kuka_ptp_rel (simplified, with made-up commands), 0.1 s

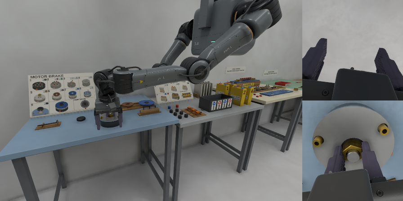R joints 35 -5 -6 54 -12 -90 -57, 615 -151 898, 0 0 -100, 97 -24 0, 31. L joints 45 -8 0 44 -36 -88 -54, 640 87 945, 0 -12 -99, -100 9 -1, 82. Torso joints 552. Base. Camera 674 676 1238, -35 -89 -31, -93 36 0

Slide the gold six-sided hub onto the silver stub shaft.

R: GRIP(44.6)
